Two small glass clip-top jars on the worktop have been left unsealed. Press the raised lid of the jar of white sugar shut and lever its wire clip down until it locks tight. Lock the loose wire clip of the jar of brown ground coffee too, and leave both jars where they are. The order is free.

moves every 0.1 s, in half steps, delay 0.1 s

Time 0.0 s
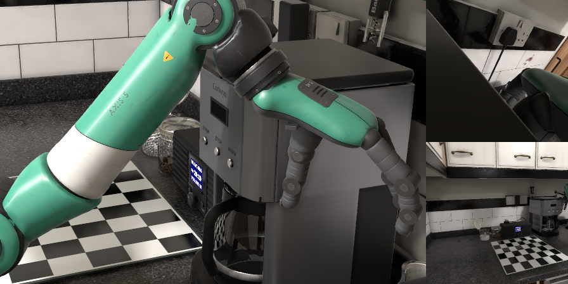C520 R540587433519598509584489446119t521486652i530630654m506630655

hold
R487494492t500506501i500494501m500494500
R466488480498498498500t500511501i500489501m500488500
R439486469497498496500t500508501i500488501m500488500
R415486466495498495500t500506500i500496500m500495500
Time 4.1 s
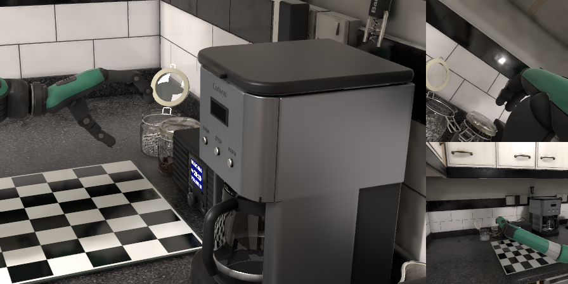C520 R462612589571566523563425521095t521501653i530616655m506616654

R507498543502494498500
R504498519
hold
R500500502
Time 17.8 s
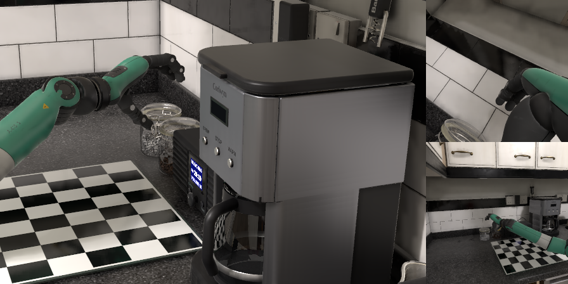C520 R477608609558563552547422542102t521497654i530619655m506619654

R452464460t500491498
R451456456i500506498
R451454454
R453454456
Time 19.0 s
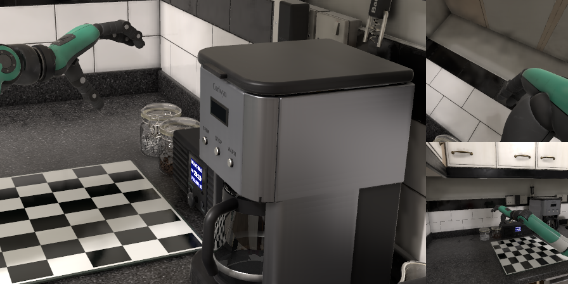C520 R456589590558563552547422542119t522487652i530630653m506630654

hold
hold
hold
hold
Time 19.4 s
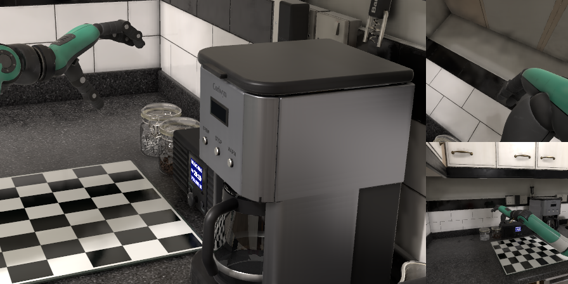C520 R456589590558563552547422542119t522487652i530630653m506630654

hold
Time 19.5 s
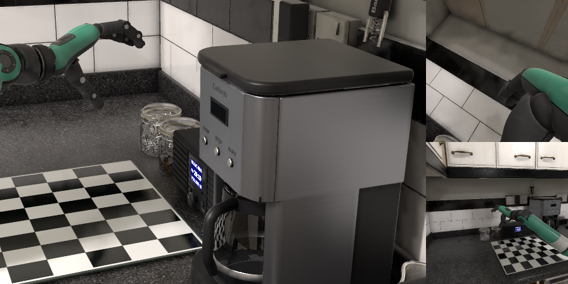C520 R456589590558563552547422542119t522487652i530630653m506630654

hold
hold
hold
hold
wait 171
done
